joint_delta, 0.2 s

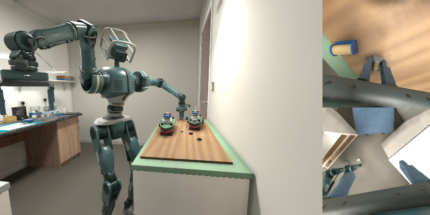R joints 138 15 122 86 31 62 109, 356 -579 264, 0 0 -100, 0 -100 0, 110. L joints 81 101 -110 100 -94 62 -11, 271 560 33, 0 0 -100, -19 -98 0, 21. Torso joints 460. Base. Camera 995 -687 330, -61 78 -13, 79 62 0

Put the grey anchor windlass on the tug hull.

R500500500499500500500500 L511522554545496567527479 B500500500
